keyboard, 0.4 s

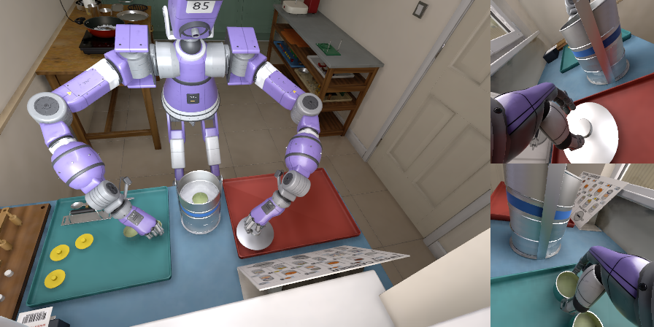R -244 846 443, 10 98 18, 88 0 -48, 33, tips 15 13 124, 15 79 126, 6 43 74, -10 40 66. L 127 807 458, 0 100 0, 86 0 51, 52, tips 15 -14 124, 24 -81 125, 6 -80 125, -10 -40 67. Base. Camera 879, 7 73 68, 99 -10 0

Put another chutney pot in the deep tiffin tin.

R> r2 x16 thumb 1 7 -1 index 1 -5 -1 middle 0 0 -3 ring 0 0 -3
